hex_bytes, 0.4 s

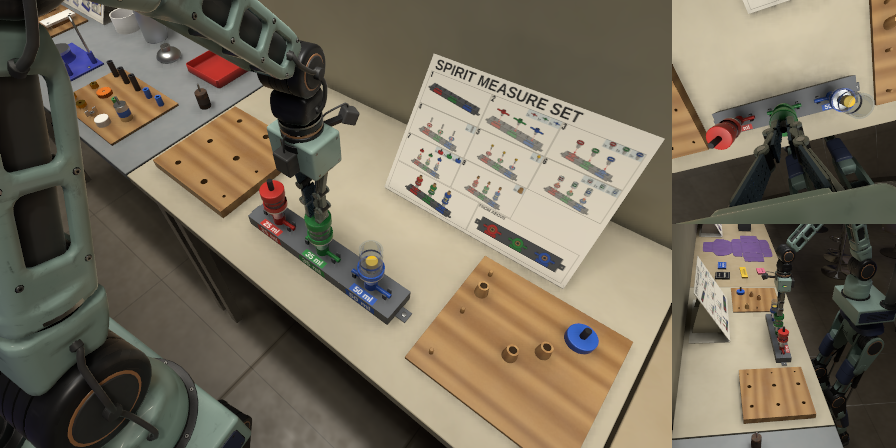R -73 578 491, 1 100 1, 75 0 -66, 10. Base. Camera 1587, -5 78 62, 100 6 0

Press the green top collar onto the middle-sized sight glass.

8038067E9800800800FFF800800800
